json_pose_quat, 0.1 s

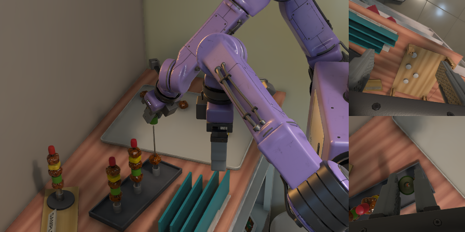R 542 -217 218, 38 -39 -84, -71 -70 1, 24. L 342 165 402, 0 0 -100, 0 100 0, 94. Base. Camera 313 1070 1089, 11 -82 -56, -99 -11 -3
{"right": {"position": [0.542, -0.217, 0.218], "rotation": [0.113, 0.885, -0.368, 0.261], "gripper": 0.024}, "left": {"position": [0.342, 0.165, 0.402], "rotation": [0.000, 0.001, -1.000, 0.000], "gripper": 0.094}, "base": [0.000, 0.000, 0.000]}

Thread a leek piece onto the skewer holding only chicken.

{"right": {"position": [0.541, -0.218, 0.210], "gripper": 0.020}, "left": {"position": [0.342, 0.164, 0.402]}}
